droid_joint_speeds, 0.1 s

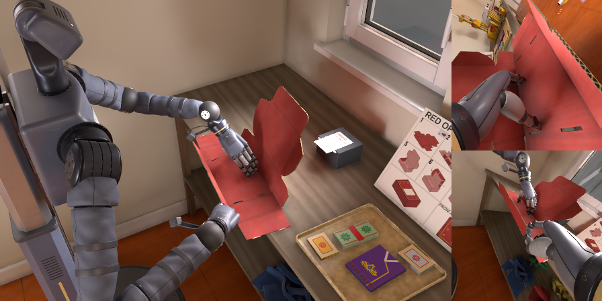R joints -27 43 4 126 73 -47 -33, 360 -215 812, 13 31 -94, 71 64 30, 0, tips 33 78 95, 29 110 122, 5 40 64, -10 37 59, -22 37 55. L joints 42 27 -57 86 62 -52 -53, 565 44 774, 35 1 -94, -5 100 -1, 96, tips 15 12 123, 20 -105 124, 4 -106 125, -12 -107 122, -28 -104 102. Torso joints 685. Base. Camera 24 -1022 1808, 32 71 -63, 89 -45 -5

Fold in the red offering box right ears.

[0.13, -0.01, -0.11, -0.04, -0.10, -0.10, 0.13, 1.00, 0.000, 0.000, 0.000, 0.000, 0.000, 0.000, 0.000, 0.000, 0.000, 0.000, 0.000, 0.000, 0.000, 0.000, 0.000, 0.00, -0.02, 0.00, -0.08, 0.04, 0.02, -0.06, 0.00, 0.000, 0.000, 0.000, 0.000, 0.000, 0.000, 0.000, 0.000, 0.000, 0.000, 0.000, 0.000, 0.000, 0.000, 0.000, -0.002, 0.000, 0.000, 0.00]
